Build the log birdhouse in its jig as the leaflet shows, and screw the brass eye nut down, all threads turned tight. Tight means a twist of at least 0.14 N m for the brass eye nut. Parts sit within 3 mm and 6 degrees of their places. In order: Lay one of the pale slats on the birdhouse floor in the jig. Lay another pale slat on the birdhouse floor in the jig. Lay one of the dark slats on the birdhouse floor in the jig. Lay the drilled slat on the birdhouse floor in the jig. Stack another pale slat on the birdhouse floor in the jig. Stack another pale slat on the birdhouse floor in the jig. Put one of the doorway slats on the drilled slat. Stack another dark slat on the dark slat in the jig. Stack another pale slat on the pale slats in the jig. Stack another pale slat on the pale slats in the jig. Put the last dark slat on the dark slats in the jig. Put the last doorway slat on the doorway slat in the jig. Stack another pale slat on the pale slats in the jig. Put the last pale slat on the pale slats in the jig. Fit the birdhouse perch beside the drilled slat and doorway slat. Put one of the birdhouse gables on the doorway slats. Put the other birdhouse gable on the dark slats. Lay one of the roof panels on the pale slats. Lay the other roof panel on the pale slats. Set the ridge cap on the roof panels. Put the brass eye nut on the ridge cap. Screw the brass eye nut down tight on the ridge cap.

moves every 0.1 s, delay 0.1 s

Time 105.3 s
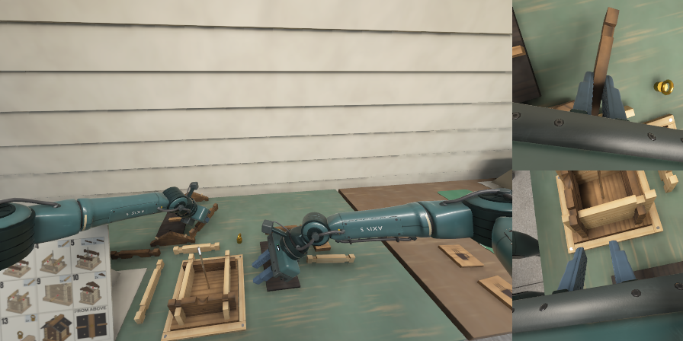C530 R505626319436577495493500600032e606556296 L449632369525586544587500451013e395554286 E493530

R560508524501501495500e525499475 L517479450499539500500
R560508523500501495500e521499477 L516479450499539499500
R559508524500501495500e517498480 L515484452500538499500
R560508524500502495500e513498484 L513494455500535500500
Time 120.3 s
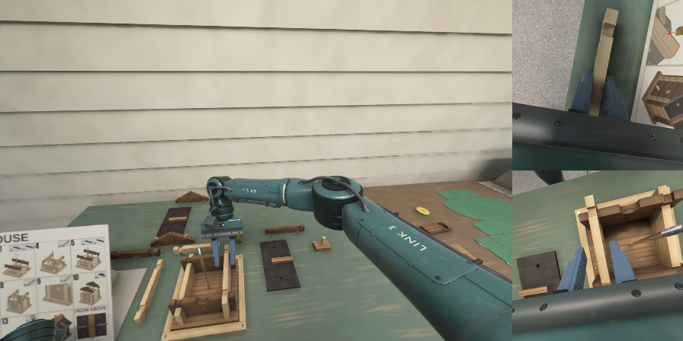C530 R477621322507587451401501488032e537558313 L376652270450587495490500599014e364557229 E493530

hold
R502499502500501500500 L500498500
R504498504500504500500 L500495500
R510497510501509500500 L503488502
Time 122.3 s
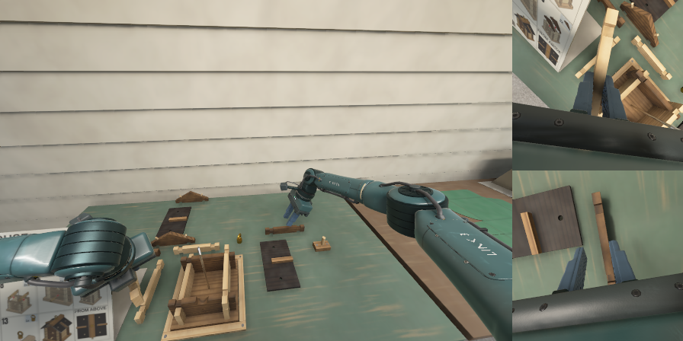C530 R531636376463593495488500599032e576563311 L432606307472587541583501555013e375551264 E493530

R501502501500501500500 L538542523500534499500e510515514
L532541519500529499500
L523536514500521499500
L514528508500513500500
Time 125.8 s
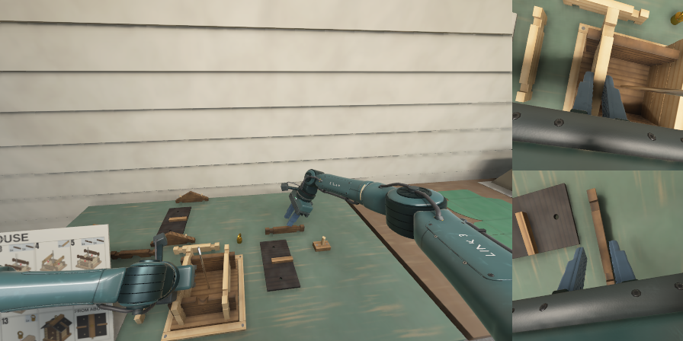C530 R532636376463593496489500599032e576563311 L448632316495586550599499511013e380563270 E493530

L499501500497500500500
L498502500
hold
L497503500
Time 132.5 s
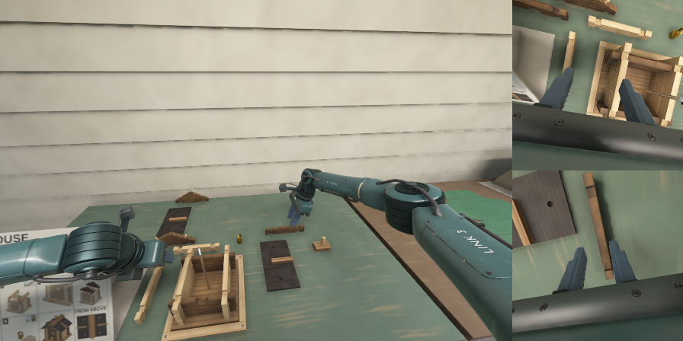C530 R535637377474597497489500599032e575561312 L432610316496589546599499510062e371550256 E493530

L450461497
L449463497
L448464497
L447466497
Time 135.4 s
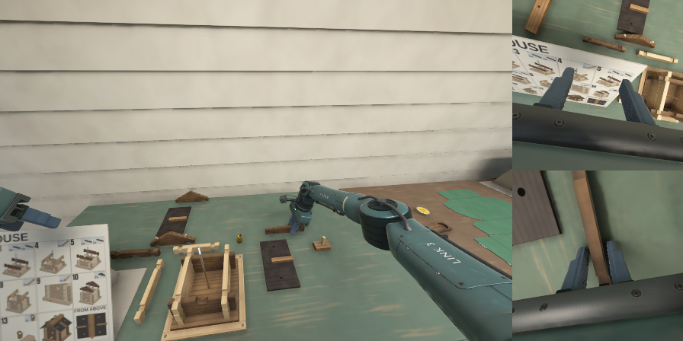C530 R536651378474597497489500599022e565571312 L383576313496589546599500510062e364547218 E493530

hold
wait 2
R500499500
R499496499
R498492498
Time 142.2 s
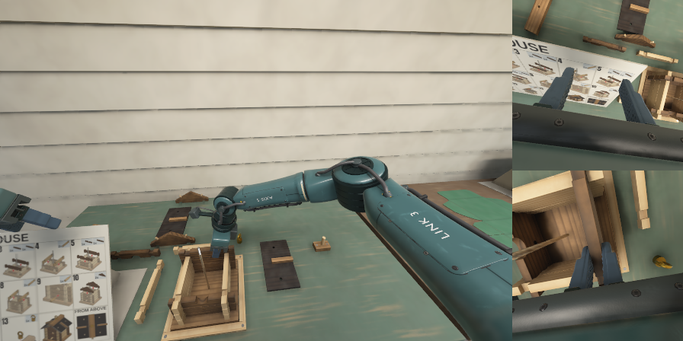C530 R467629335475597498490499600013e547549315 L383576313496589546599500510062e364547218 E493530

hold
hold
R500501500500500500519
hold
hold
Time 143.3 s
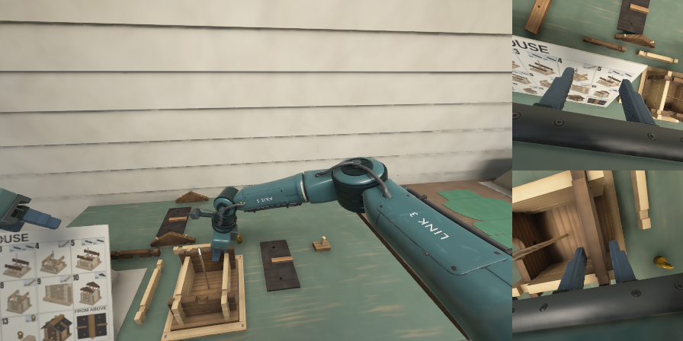C530 R467629335475597498490499600032e547549315 L383576313496589546599500510062e364547218 E493530

R500485500
R502481503
R505480508500500502500
R511484517499500505500
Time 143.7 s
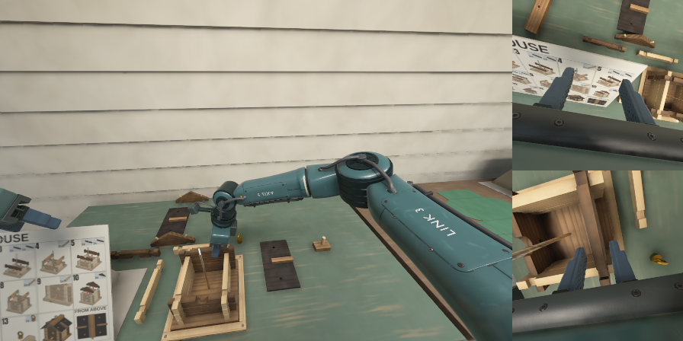C530 R468622336474597499490499600032e550545315 L383576313496589546599499510062e364547218 E493530

R519493527499501508500
R524504534499501509500
R525513535498501510500
R521517530499500509500
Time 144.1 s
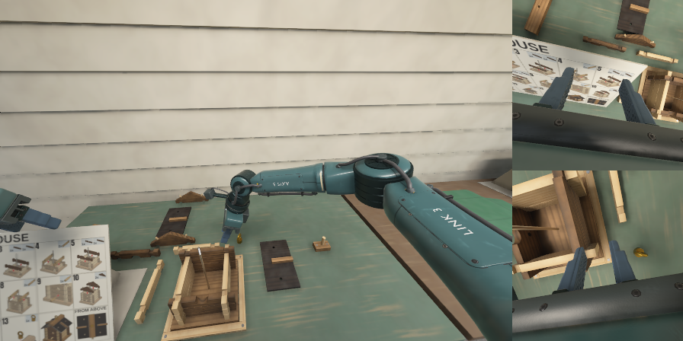C530 R475621348463593497491499600032e560551315 L383576313496589546599500510062e364547218 E493530

R515514520500500506500
R507508510500500503500
R502503504
hold
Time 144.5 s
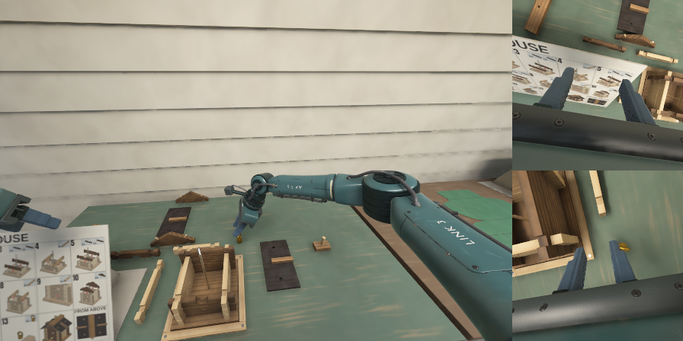C530 R481626355456590496491500600032e563556315 L383576313496589546599500510062e364547218 E493530

hold
hold
hold
B501503500
B502506500
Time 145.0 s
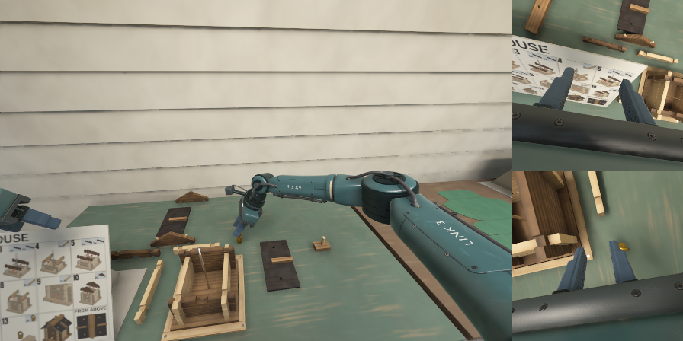C530 R481626355456590496491500600032e563557315 L382576313496589546599500510062e364547218 E493530

B502510500
B503513500
B504516500
B504519500
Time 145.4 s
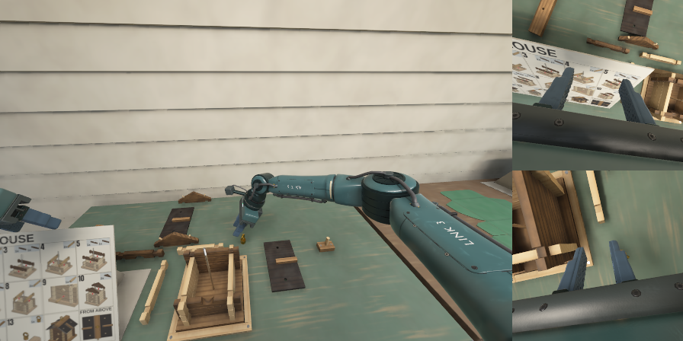C530 R481626355456590496491500600032e563557315 L383576313496589546599500510062e364548218 E493530

B505522500
R500500500 B506525500
B506528500
B506530499
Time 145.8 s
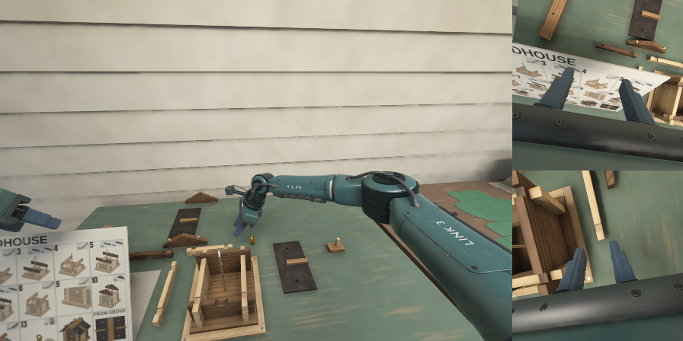C530 R481626355456590496491500600032e563557315 L383576313496589546599500510062e364547218 E493530

B507532499
B508534500
B508535500
B509537500
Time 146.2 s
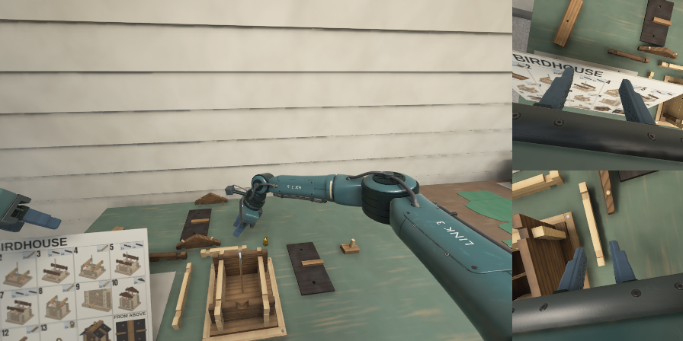C530 R481626355456590496491500600032e563557315 L383576313496589546599500510062e364547218 E493530

B509538499
B509539499
B509540500
B509541500
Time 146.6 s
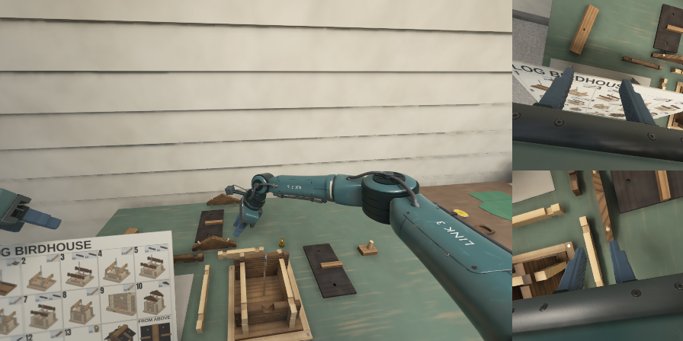C530 R481626355456590496491500600032e565557314 L383576313496589546599500510062e366547218 E493530

B509540500
B509540499
B509539500
B509539500
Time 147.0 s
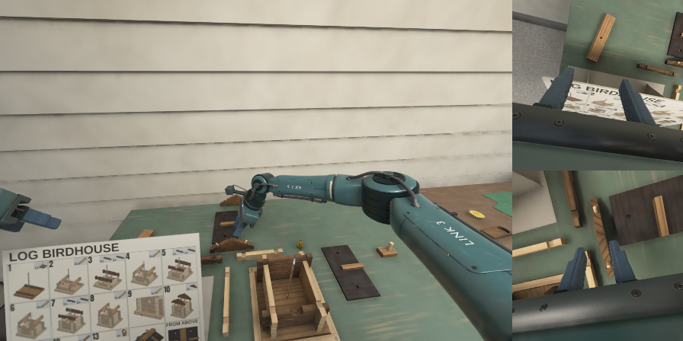C530 R481626355456590496491500600032e565557315 L383576313496589546599500510062e366547218 E493530

B509538500
B508537499
B508535499
B507533500
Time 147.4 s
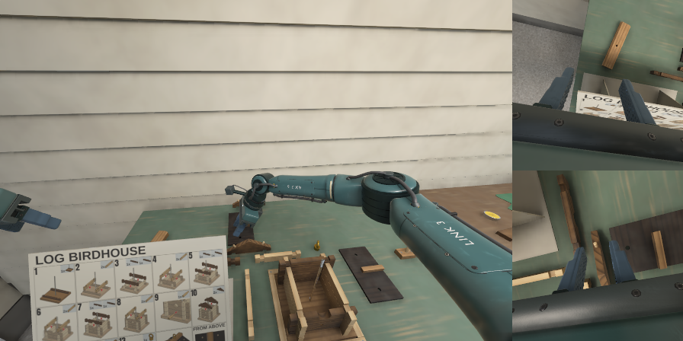C530 R481626355456590496491500600032e563557315 L383576313496589546599499510062e364547218 E493530

B507531500
B507528500
B506526499
B505523500
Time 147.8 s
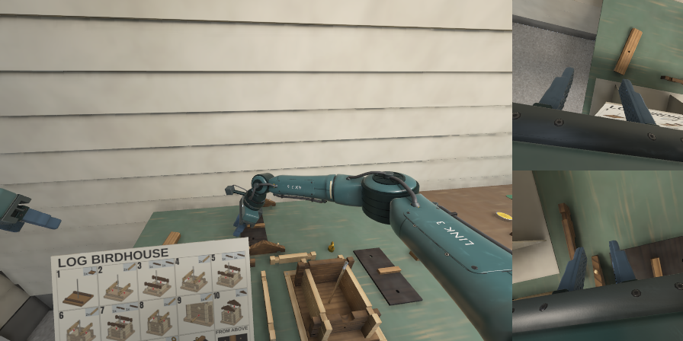C530 R481626355456590496491500600032e563557315 L383576313496589546599499510062e364547218 E493530

B505521500
B504518500
B503515500
B502511500
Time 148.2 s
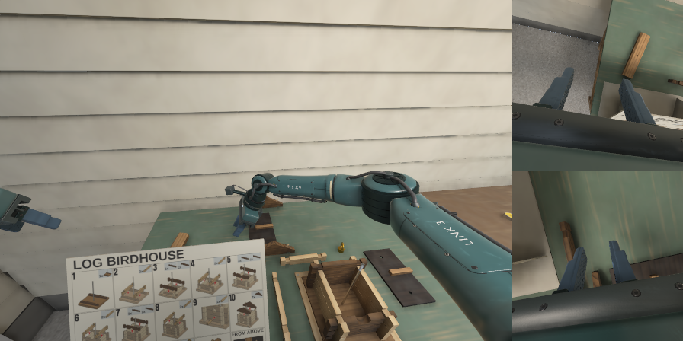C530 R481626355456590496491500600032e563557315 L383576313496589546599499510062e364547218 E493530

B502508500
B501505500
hold
hold
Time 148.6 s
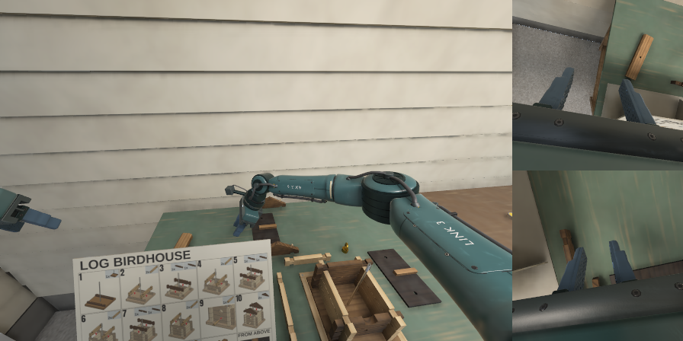C530 R481626355456590496491500600032e563557315 L383576313496589546599499510062e364547218 E493530

hold
hold
hold
hold
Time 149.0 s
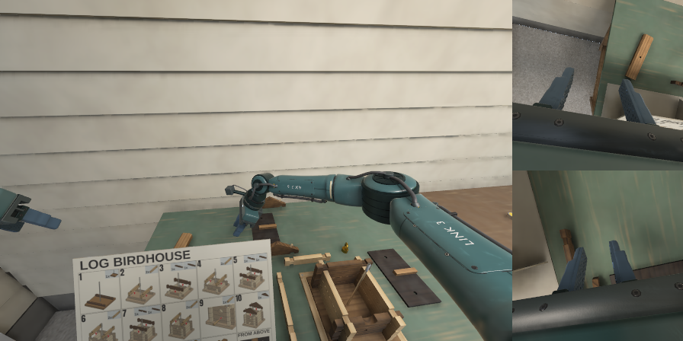C530 R481626355456590496491500600032e563557315 L383576313496589546599500510062e364547218 E493530

E502509
E505524
E508536
E507533
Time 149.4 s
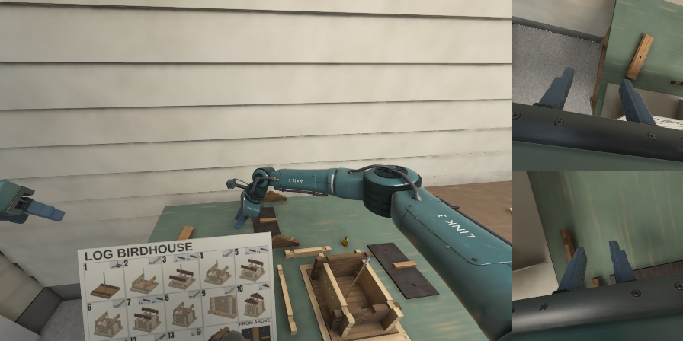C533 R482624356456590497492500600032e564555314 L384575315496589546600500509062e364546220 E494533

hold
hold
hold
hold
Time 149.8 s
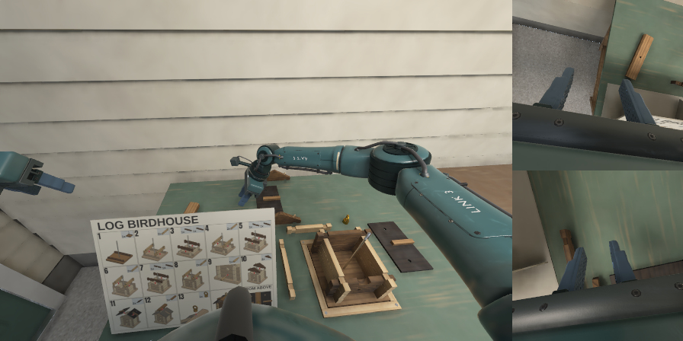C538 R485622356456590498494500600032e566553313 L385573317497589546600500507062e364544223 E495538

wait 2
R502502494
R506505486500500501500
R512510474500500503500
R515515464499500504500
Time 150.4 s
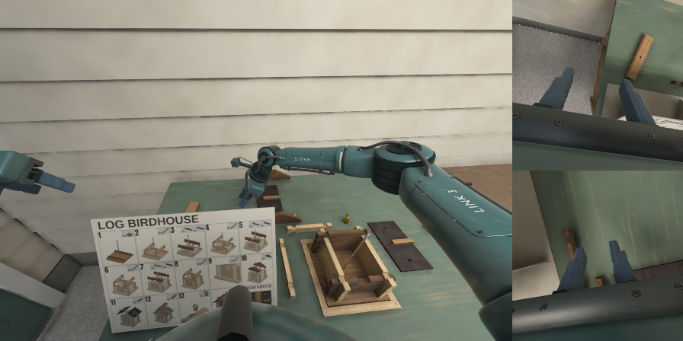C538 R486623354456590498494500600032e568553313 L385573317497589546600499507062e364544223 E495538

R515518462499500504500
R513518467500500503500
R509514479500500502500
R504510490
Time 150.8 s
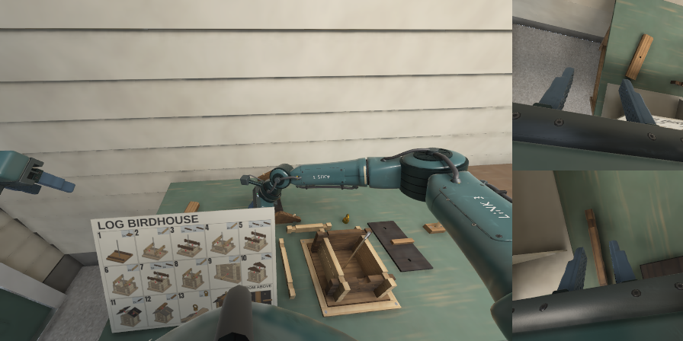C538 R492631338451587498494499600032e582555309 L385573317497589546600499507062e364544223 E495538

R501505497
hold
hold
R500502501
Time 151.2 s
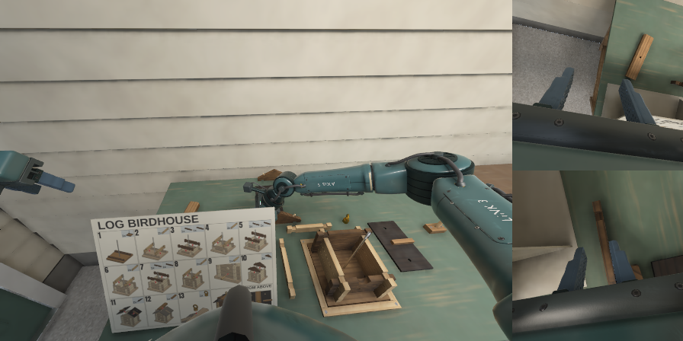C538 R493633336450587497494500600032e583556309 L385573317497589546600500507062e364544223 E495538

R500505502
R501509503
R501514504
R501519504500501500500
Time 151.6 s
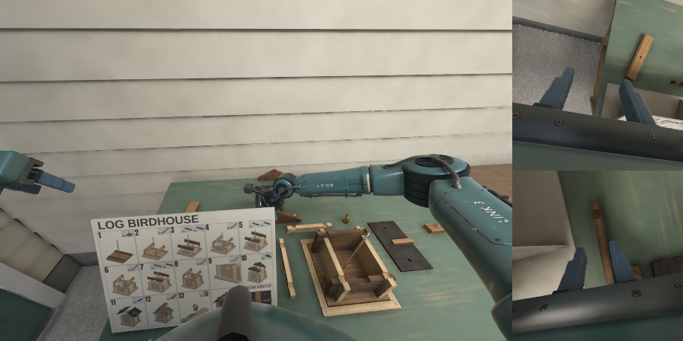C538 R493636338450587497494500600032e582559309 L385573317497589546600500507062e364544223 E495538

R501522503
R501522502
R500519501
R500514501
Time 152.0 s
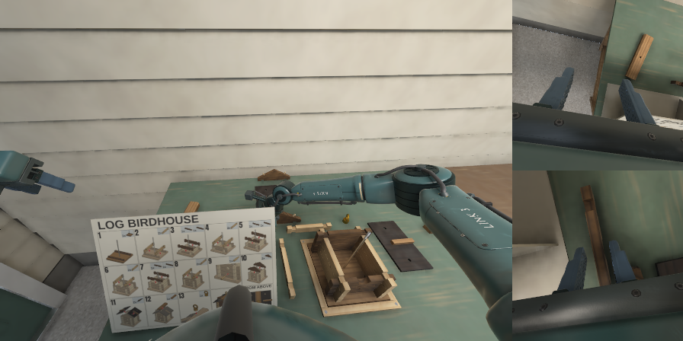C538 R494645339450587497495500600032e579564308 L385573317497589546600500507062e364544223 E495538

R500509500
hold
hold
hold
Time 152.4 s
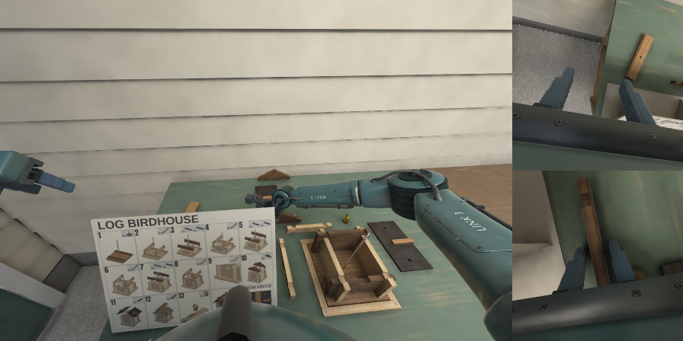C538 R494648339450587498495500600032e579566308 L385573317497589546600500507062e364544223 E495538

R500500500500500500468
hold
hold
hold
hold
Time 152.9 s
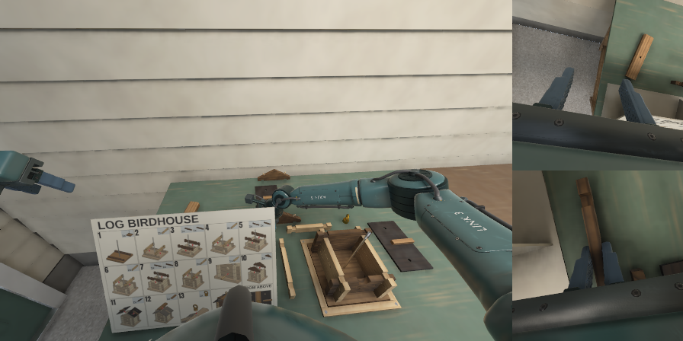C538 R494648339450587498495500600014e579566308 L385573317497589546600500507062e364544223 E495538

hold
R500498500
R500495500
R503488499
R509479495e513483500
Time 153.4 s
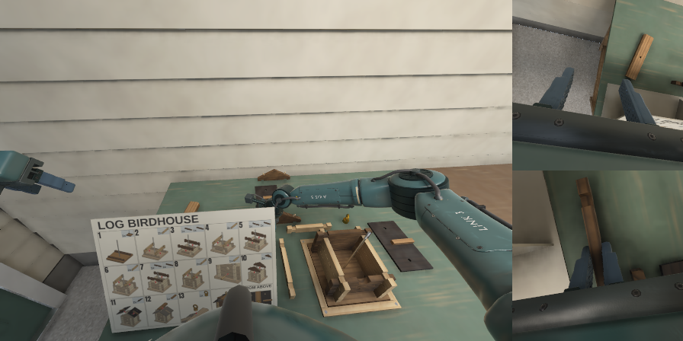C538 R494646338450587497495500600014e580564308 L385573317497589546600500507062e364544223 E495538

R517471490e524476496
R525463485e532474491
R532459481499500500500e539471485
R537458478
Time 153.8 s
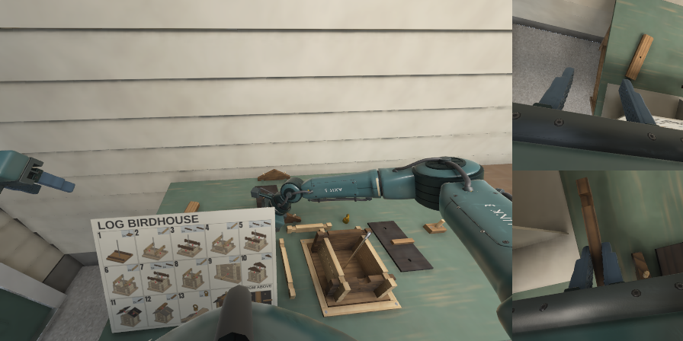C538 R502633334450587498495499600014e593553304 L385573317497589546600499507062e364544223 E495538

R539458476
R540457475
R540457475
R540457475499499500500
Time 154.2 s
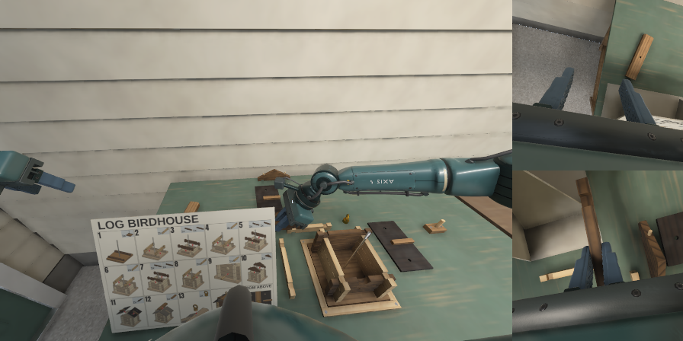C538 R516617325450587498496500600014e607545295 L385573317497589546600499507062e364544223 E495538

R540457476
R540457476500498500500
R542460475
R544466473
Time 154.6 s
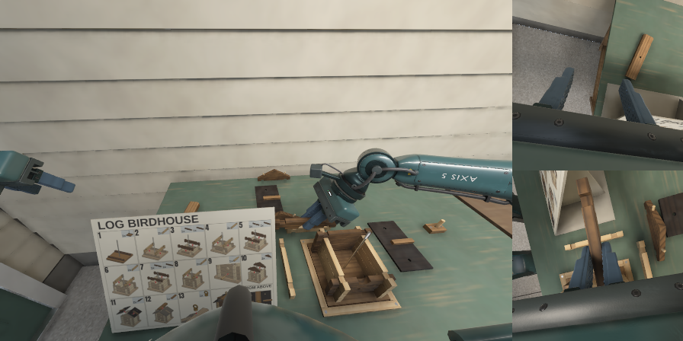C538 R535597313450587498494499600014e626541270 L385573317497589546600499507062e364544223 E495538

R545476472499498500500
R546490471
R544508473
R540526476500499500500
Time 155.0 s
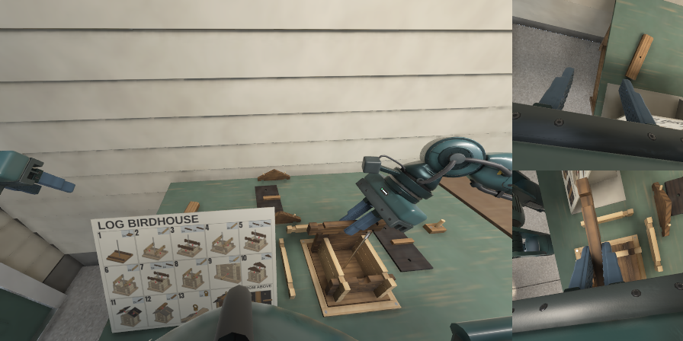C538 R552589303450587497493499600014e632544251 L385573317497589546600499507062e364544223 E495538

R532540480e500513459
R524550485e499509473
R517550490500499499500
R512544493
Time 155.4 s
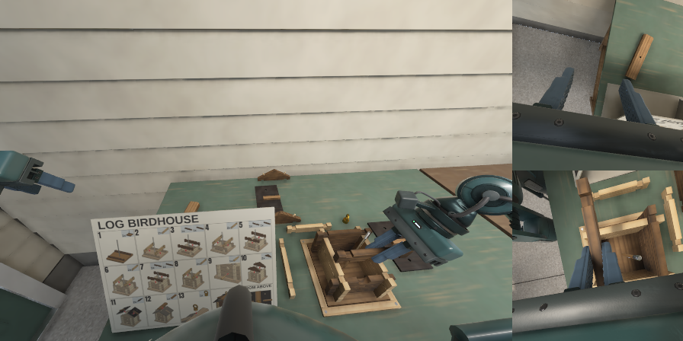C538 R566607294450586496491500600014e633549232 L385572317497589546600499507062e364544223 E495538

R507532496
R503519498
R501509500
hold
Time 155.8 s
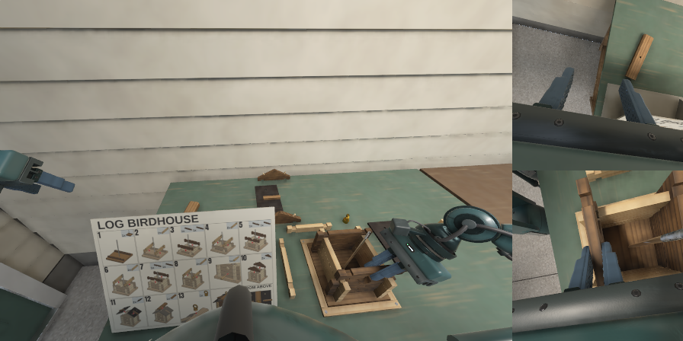C538 R569618292450587496491499600014e633548233 L385572317497589546600500507062e364544223 E495538

hold
R500500500
hold
R500501500
R501504500500501500500
R501506500500502500500
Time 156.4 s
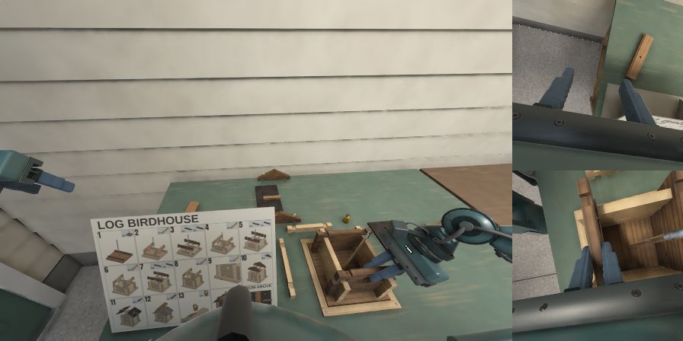C538 R569619292450587496491499600014e633548233 L385572317497589546600500507062e364544223 E495538

R500507501
R500505500
hold
hold
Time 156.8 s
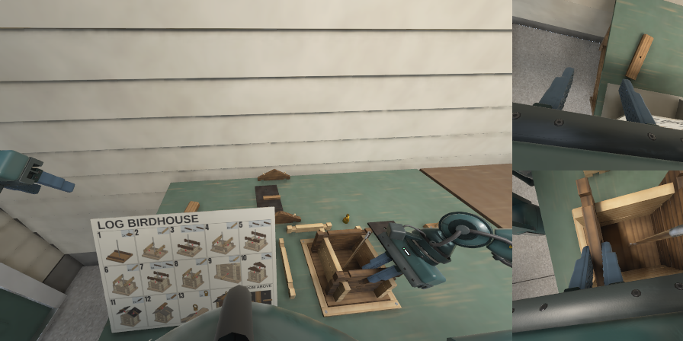C538 R569622292450587497493500600014e633548234 L385572317497589546600500507062e364544223 E495538

R500500500
hold
R500502500
R500505500
R500505500
